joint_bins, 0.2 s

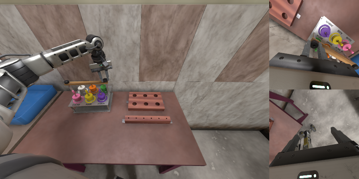R joints 106 101 -94 129 -85 101 -131, 270 -401 1053, 0 0 -100, -34 -94 0, 110. L joints 79 53 -73 83 -98 97 68, 502 327 1011, 0 0 -100, -64 77 0, 24. Torso joints 463. Base. Camera 118 23 1342, 70 21 -68, 28 -96 0

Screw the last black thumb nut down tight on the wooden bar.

128 128 128 128 128 128 128 255 129 128 127 127 129 128 54 31 128 128 128 128
